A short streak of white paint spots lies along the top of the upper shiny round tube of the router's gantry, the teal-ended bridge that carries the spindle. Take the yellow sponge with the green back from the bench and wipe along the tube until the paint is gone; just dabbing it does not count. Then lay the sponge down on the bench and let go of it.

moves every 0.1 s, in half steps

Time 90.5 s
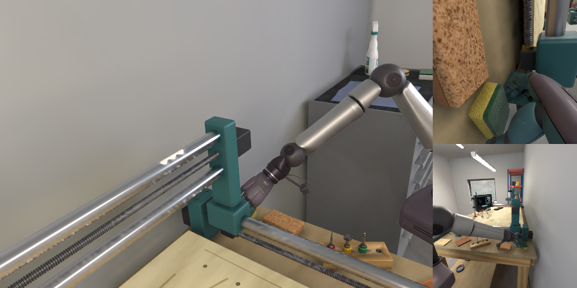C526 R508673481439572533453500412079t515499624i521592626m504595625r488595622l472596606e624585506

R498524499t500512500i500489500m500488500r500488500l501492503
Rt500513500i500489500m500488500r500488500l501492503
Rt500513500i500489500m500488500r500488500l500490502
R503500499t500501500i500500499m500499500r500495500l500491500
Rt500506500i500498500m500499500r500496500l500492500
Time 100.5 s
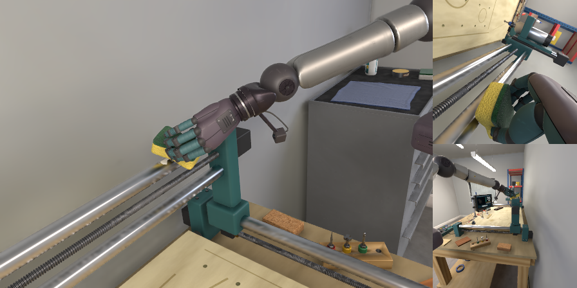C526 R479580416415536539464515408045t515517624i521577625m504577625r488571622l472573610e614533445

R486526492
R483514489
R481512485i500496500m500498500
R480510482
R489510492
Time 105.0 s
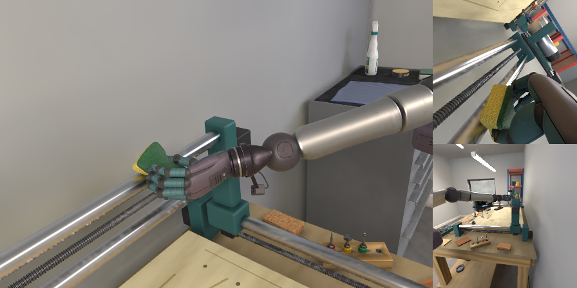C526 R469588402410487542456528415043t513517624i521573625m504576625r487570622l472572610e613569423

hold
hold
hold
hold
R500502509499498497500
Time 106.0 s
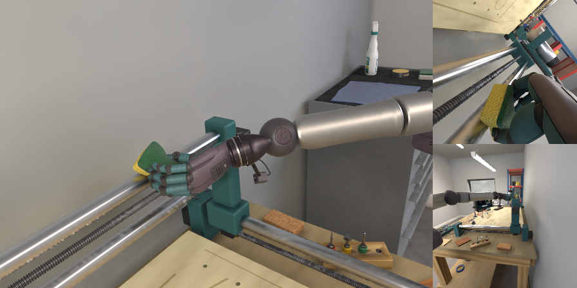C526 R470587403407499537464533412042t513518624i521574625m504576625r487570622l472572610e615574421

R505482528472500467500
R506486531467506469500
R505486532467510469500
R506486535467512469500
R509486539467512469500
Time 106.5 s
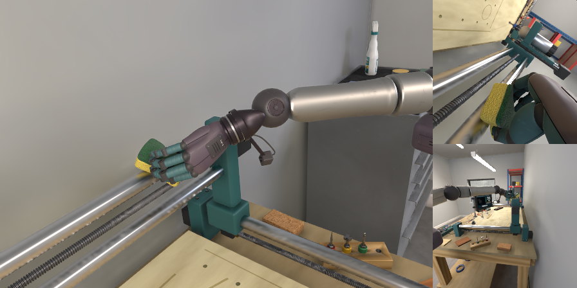C526 R471585407411526538467521408042t514519624i521575625m504576625r487570622l472572610e613566424

R514488546468510467500
R518488555467508464500
R523490562470504463500
R529492565471502464500e488460530
R522494553475500471500
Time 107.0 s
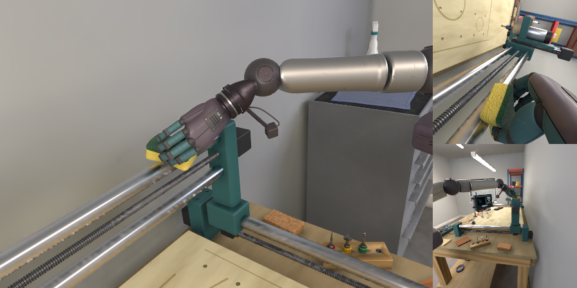C526 R475584416421551534466510406042t514519624i521575625m504576625r487570622l472572610e611557429

R505496525484500480500
R488498496490500488500
R477502479498500495500
R477504472500500500500
R479504471503500504500
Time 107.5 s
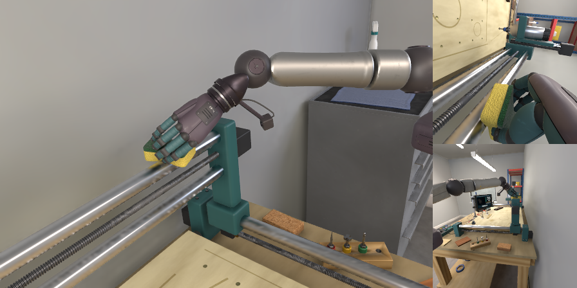C526 R473583416426560530467506406042t514518624i521574625m504576625r487570622l472572610e606558436

R490504481502500501500
R503502504497500496500
R516502525493500492500
R529500543490500488500
R538500552492500489500
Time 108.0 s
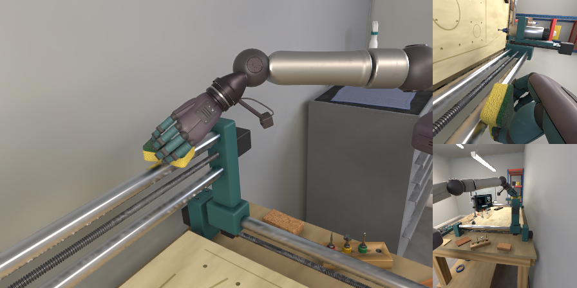C526 R473583416427562529467505406042t514518624i521575625m504576625r487570622l472572610e606557437

R542500557e537466470
R542502552
R537504545
R530504537
R525504529
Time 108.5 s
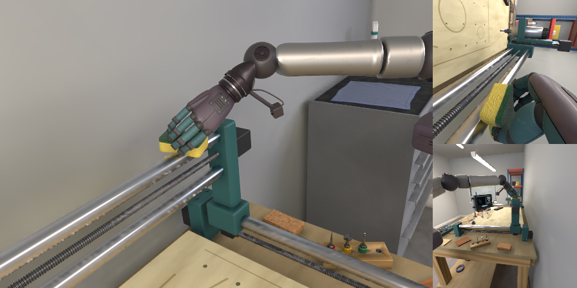C526 R481583425429564527467504406042t514518624i521575625m504576625r487570622l472572610e612550431

R518504521
R514504516
R511498513
R517484516
R524462522
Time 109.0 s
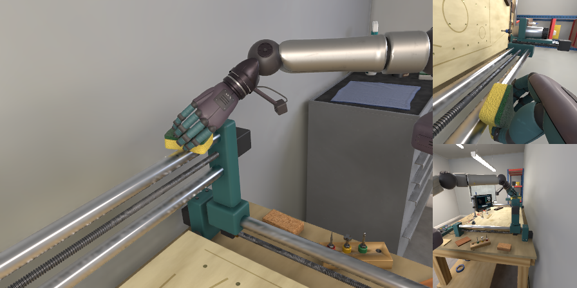C526 R483582428429565528467504406042t514518624i521575625m504576625r487570622l472572610e614548430

R534436530
R542420536e527454501
R545416538e530454500
R541432533
R526456523
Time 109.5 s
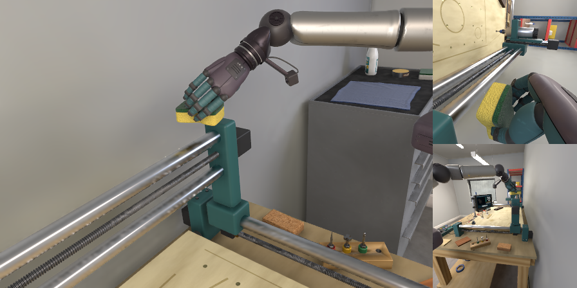C526 R491568435429565528467504406043t515518624i521575625m504576625r487570622l472572610e620538430

hold
hold
hold
R491504495497500496500
R478510486494500494500
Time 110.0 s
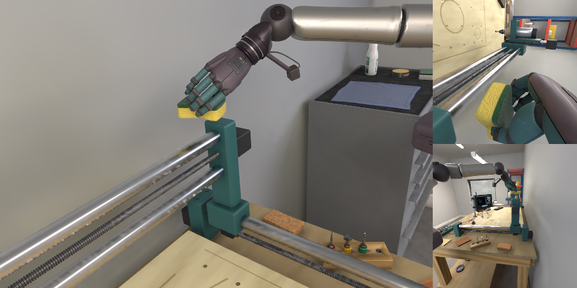C526 R491567435429565527467504406043t515518624i521575625m504576625r487570622l472572610e621537430

R458526473493496492500
R442538460493492492500
R434550449493488492500
R434556444491488491500
R448556449
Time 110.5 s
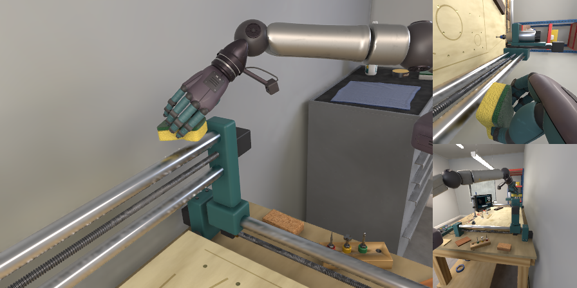C526 R479576426433571520473501404042t515518624i521575625m504576625r487570622l472572610e608547440

R462550457
R475538466
R484528475
R491518484501500503500
R495516488
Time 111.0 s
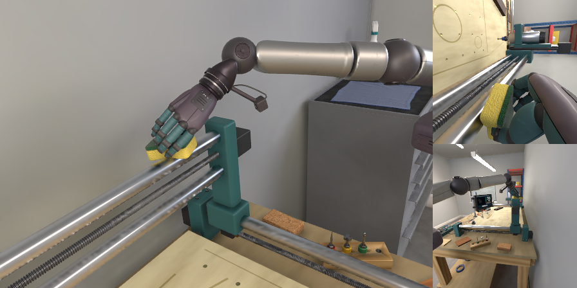C526 R473583420433572519473500404042t514518624i521574625m504576625r487570622l472572610e600556448

R501510494
R504508500498498499500
R508506506496498495500
R510506512495500493500
R513504518492500489500
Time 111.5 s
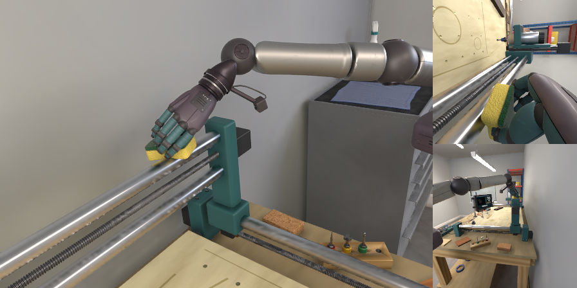C526 R474583420434573517474499404042t514518624i520575625m504576625r487570622l472572610e599557449

R515504524491500486500
R517504532489500483500
R519504537487500482500
R519504537487500482500
R518504535486500484500
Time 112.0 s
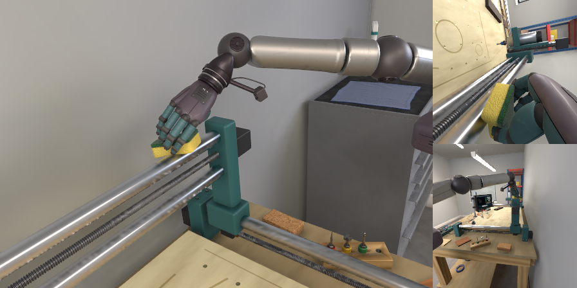C526 R476583425441580511474494404043t514518624i520576625m504576625r487570622l472572610e598555454

R518504530490500485500
R515504526491500486500
R512504520
R510502515
R516488513504502505500e514488465
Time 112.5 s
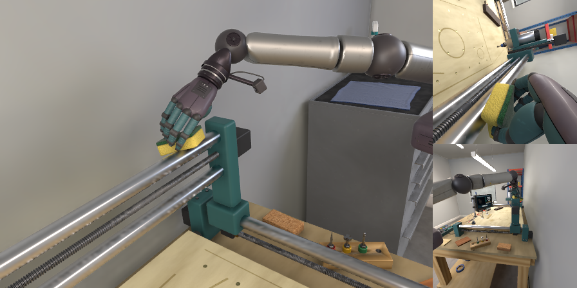C526 R478583429448585506473490404043t514518624i521576625m504576625r487570622l472572610e597555458

R523472517511504513500e534468432
R539444521520508522500
R555422525525510529500
R570416526529510534500
R575426525529508534500
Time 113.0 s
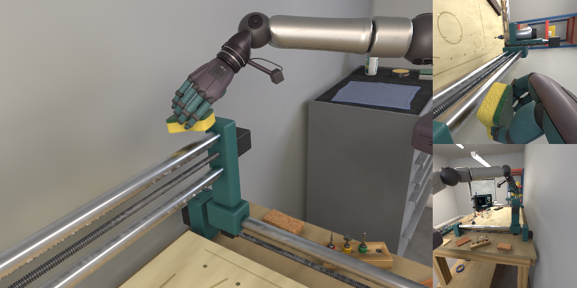C526 R486572434435573520469499405043t515518624i521576625m504576625r487570622l472572610e610543440

R559450518521506525500
hold
hold
hold
hold
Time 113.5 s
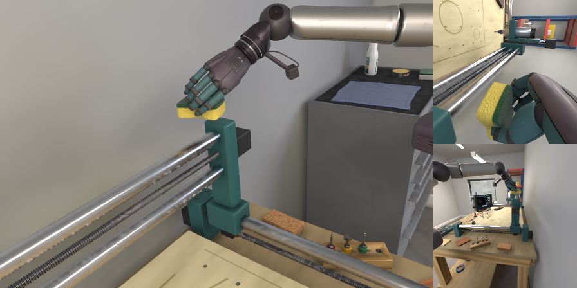C526 R491567436430566526467503406043t515518624i521576625m504576625r487570622l472572610e620537432

hold
R513492523501502498500
R521488545501506498500e506492501
R531486582500514496500e512484502
R538490607498522495500e513482500
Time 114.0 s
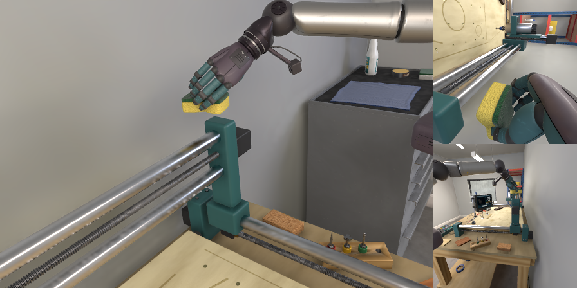C526 R493566442431567529464503407043t515518624i521576625m504576625r487570622l472572610e622535432

R542502625499530493500e511484501
R545516628498534490500e509490500
R545528628499536493500e506496497
R547540625499536493500e505502496
R548556619498536495500e502506492
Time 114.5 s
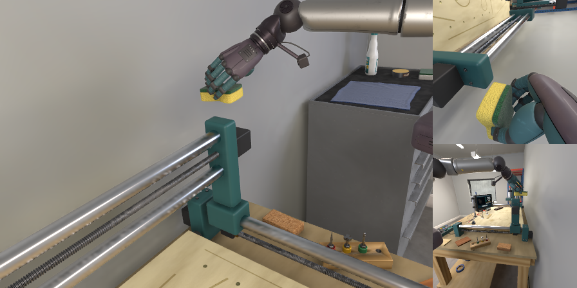C526 R503570470444570543443505418043t515518624i521576625m504576625r487570622l472572610e624532432

R550568611499536497500e498512490
R548584601498532499500e498518487
R548594592500530500500e494524486
R545608576499526502500e490530485
R541618563501522503500e483538484
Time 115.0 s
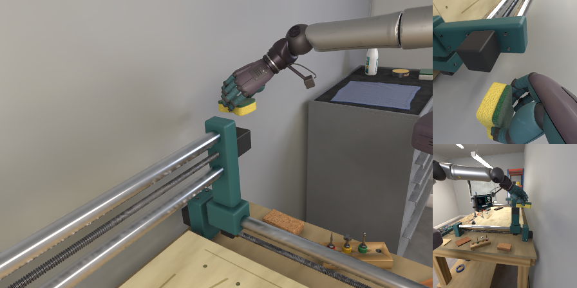C526 R512588489454571553427504432043t515518624i521575625m504576625r487570622l472572610e624535429

R535628544500516504500e480548482
R529634531500510504500e474562481
R521638516500504504500e470576479
R514642503500496504500
R506640489500488504500
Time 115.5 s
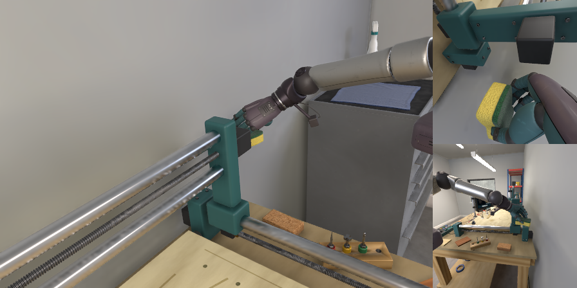C526 R517616494455570555424502435043t515518624i521575625m504576625r487570622l472572610e619547426

R499638481500478504500
R488632471499468502500
R478630465498460499500
R472628463496458498500
R473630465495462497500
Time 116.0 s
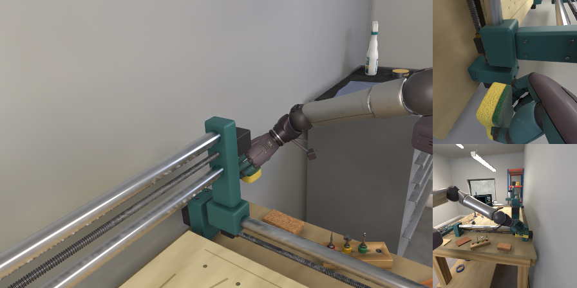C526 R513643487443570543441501419043t515518624i521575625m504576625r487570622l472572610e610567427

R478634470496470498500
R479632475496476498500
R485620481e479590530
R490602485498490499500
R496580491
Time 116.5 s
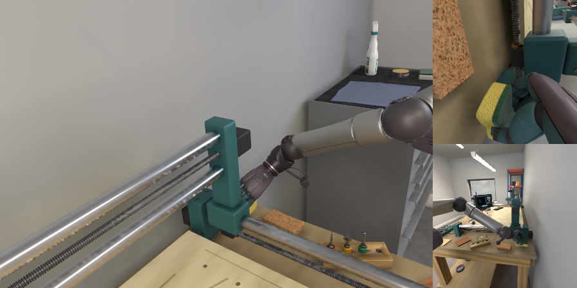C526 R508666483439572534452500412043t515518624i521575625m504576625r487570622l472572610e604585434

R497562494
R499544497
R499530497
hold
hold
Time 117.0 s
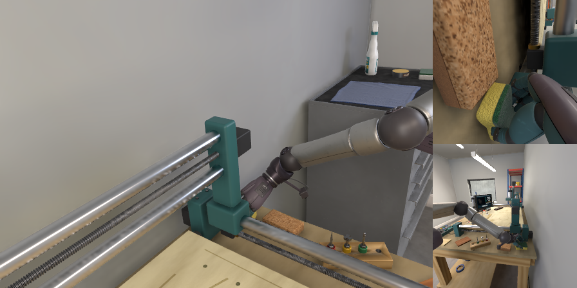C526 R508676482439572533453500412043t515518624i521575625m504576625r487570622l472572610e603591437

R503502499
hold
hold
hold
Rt501504500i500498500m501500500r500502500l500502500
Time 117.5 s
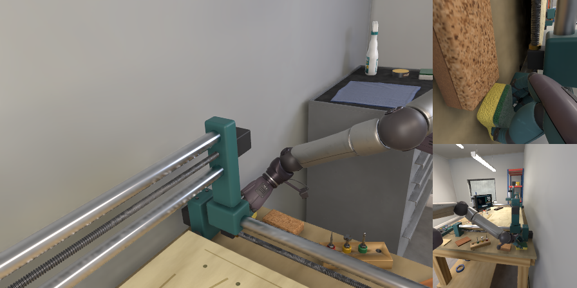C526 R508676482439572533453500412043t514518624i521575625m504576625r487570622l472572610e603592437

Rt501493502i500509502m500509501r500514501l499513500
Rt501480501i500520501m500520501r500519502l499524497
Rt501478500i500519500m500520500r500525500l499525495
Rt501482498i500517498m500516499r500519498l501516495
Rt500492499i500508499m500507499r500512498
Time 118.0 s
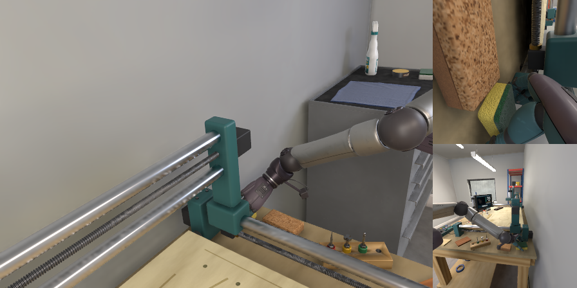C526 R508676482439572533453500412088t515495625i521597626m504598626r487596623l471599605e603592437

Ri500503499
R502496501
Rt500501500
hold
hold
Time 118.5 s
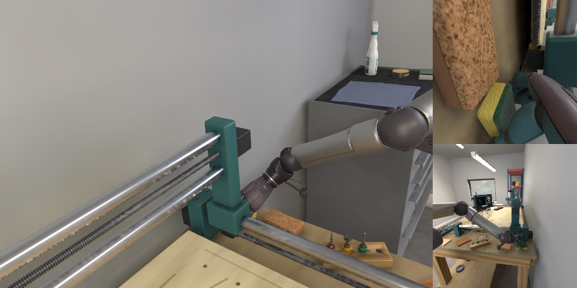C526 R508676482439572533453500412092t515494625i521600625m504600625r487601622l472600604e603592437

R503496499
R503492499
R504484497
R507468499
R514448499
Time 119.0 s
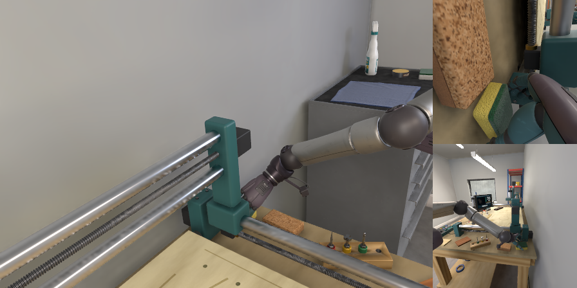C526 R508673482439572533453500412092t515493624i521600625m504600625r487601622l472600604e603590436

R523426499
R537410499e517442468
R547400500
R557398503
R561406505
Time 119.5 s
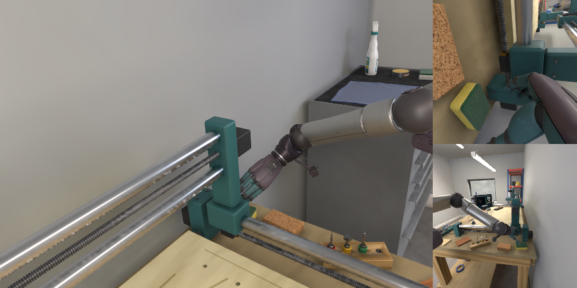C526 R515657481439572533453500412092t515493624i521600625m504600625r487601622l472600604e607578430

R558418506
R544440503
R526464503
hold
hold
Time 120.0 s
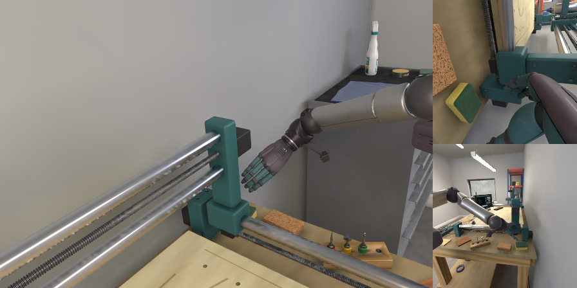C526 R523646482439572533453500412092t515493624i521600625m504600625r487601622l472600604e611570426

hold
hold
hold
R503500499
hold
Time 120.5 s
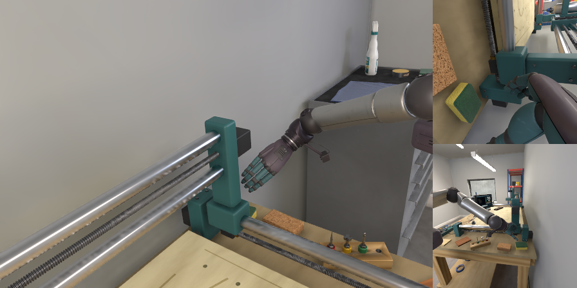C526 R523646482439572533453500412092t515493624i521600625m504600625r487601622l472600604e611570426

hold
hold
hold
hold
hold
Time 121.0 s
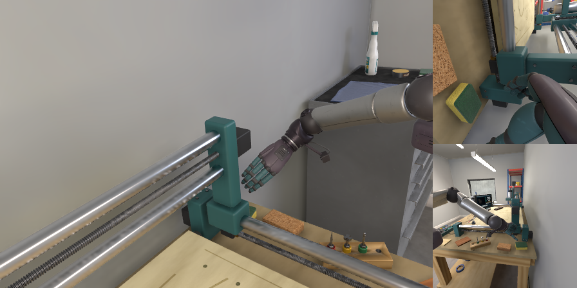C526 R523646482439572533453500412092t515493624i521600625m504600625r487601622l472600604e611570426

hold
hold
hold
hold
hold
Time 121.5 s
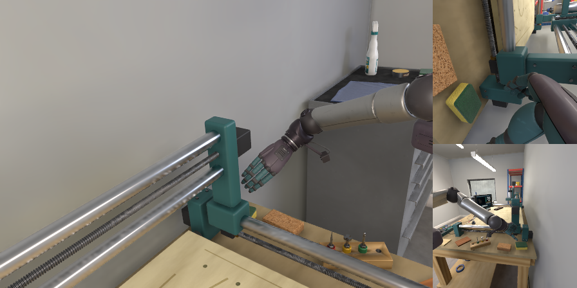C526 R523646482439572533453500412092t515493624i521600625m504600625r487601622l472600604e611570426

done
